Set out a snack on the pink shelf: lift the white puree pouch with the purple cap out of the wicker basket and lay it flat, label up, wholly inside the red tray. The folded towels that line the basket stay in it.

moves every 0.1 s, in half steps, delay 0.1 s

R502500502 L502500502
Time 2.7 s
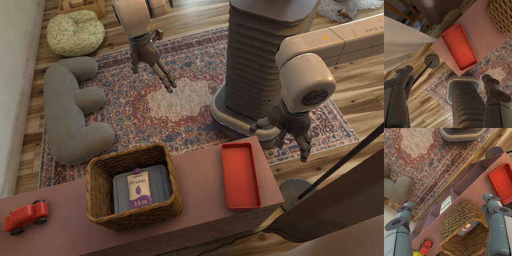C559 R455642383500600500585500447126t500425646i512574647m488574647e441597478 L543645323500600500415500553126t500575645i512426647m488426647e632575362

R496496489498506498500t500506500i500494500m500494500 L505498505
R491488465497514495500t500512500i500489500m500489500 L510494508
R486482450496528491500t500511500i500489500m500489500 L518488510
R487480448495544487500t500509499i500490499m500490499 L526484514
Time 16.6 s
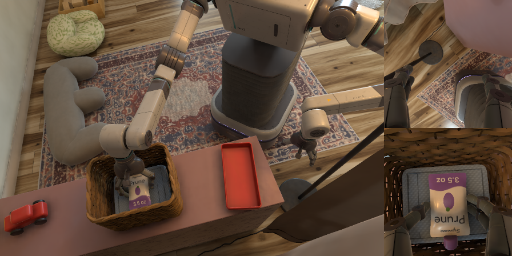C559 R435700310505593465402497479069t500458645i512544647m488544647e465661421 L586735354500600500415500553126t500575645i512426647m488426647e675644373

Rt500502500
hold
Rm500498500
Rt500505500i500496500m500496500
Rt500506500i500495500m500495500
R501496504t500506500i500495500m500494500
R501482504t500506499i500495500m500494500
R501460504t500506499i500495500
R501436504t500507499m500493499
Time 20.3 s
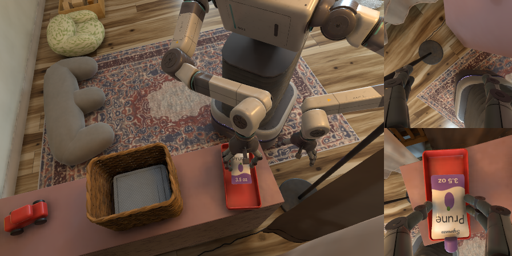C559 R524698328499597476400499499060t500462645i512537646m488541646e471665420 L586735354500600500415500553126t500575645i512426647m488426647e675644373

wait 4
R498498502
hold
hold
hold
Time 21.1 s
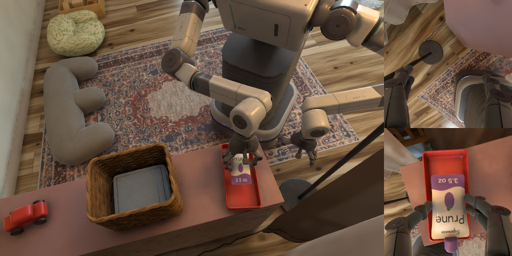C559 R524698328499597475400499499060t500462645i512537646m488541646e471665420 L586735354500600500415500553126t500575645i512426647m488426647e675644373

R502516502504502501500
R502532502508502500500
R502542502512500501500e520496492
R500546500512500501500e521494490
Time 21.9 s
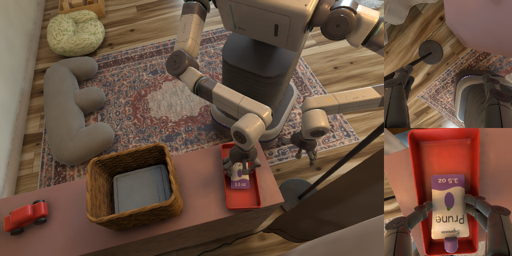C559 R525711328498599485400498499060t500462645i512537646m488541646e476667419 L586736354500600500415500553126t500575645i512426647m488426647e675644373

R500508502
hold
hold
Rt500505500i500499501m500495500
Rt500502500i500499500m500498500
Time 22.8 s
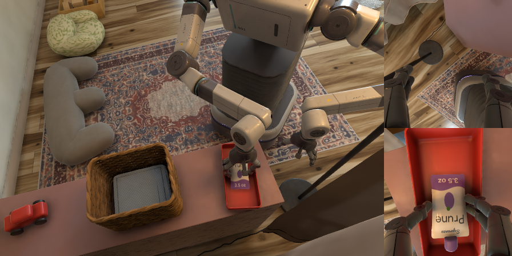C559 R525713328498599484400498499063t500460645i512538646m488542646e476668419 L586735354500600500415500553126t500575645i512426647m488426647e675644373

Rt500497500i500504500m500504500
hold
Rm500504500
hold
R499498504t500497500i500502500m500506500
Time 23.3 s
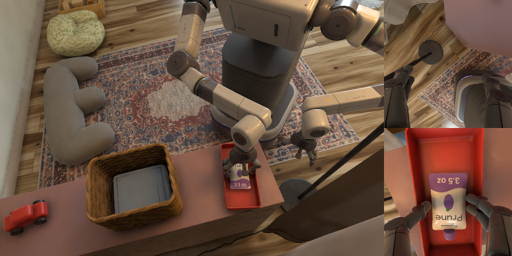C559 R525713328498599484400498499068t500458645i512542646m488544646e476668419 L586735354500600500415500553126t500575645i512426647m488426647e675644373

R499492504t500493500i500504500m500508500
R500480502t500494500i500502501m500507500
R500462502t500492499i500503500m500508499
R502444502t500493499i500502500m500507499
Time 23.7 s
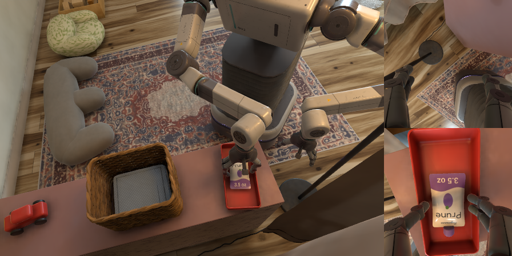C559 R525710328498599485400498500076t500454646i512545647m488549647e476667419 L586736354500600500415500553126t500575645i512426647m488426647e675644373

R500426502t500494500i500505500m500503500e501462484
R500412502t500498500m500499500e502454482
R500410502t500499501i500505500e500448482
R502418502i500503500e494438480
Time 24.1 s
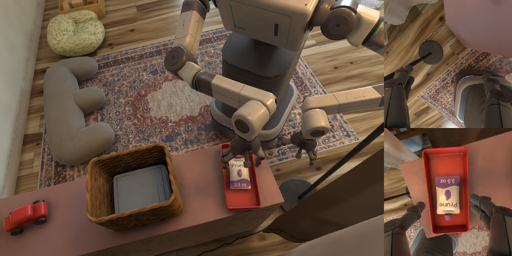C559 R525693328498599484400498499087t500448645i512549647m488553646e475660417 L586735354500600500415500553126t500575645i512426647m488426647e675644373

R500436502e495446485
R500458502e496458489
R499480504e499474494
hold
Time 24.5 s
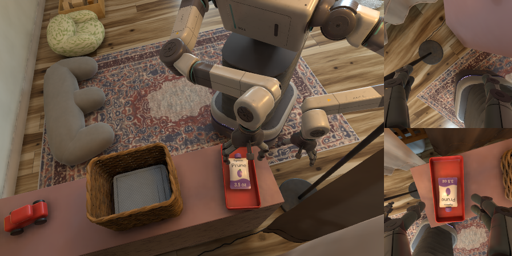C559 R525681328498599484400498499088t500447646i512551647m488552646e473650414 L586736354500600500415500553126t500575645i512426647m488426647e675644373

hold
hold
hold
R500500502
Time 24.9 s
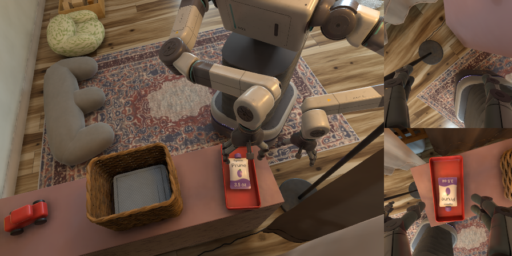C559 R525680328498599485400498499088t500447646i512551647m488552646e473649414 L586736354500600500415500553126t500575645i512426647m488426647e675644373

hold
hold
hold
hold
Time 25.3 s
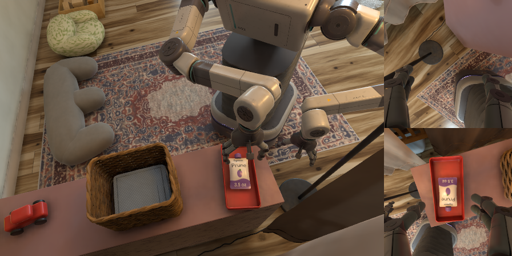C559 R525680328498599484400498499088t500447646i512551647m488552646e473649414 L586735354500600500415500553126t500575645i512426647m488426647e675644373

done
